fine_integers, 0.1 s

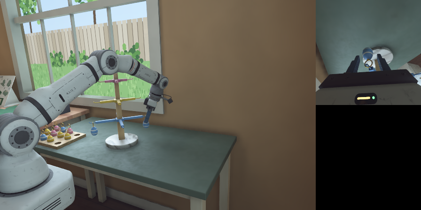R 721 -52 117, -16 34 -93, -91 -41 0, 52. Camera -278 -691 487, 84 48 -24, 48 -88 -5
72057,-5161,11676,-24333,15665,4794,5227

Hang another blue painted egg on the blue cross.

71885,-6451,15341,-24173,15838,4648,5227
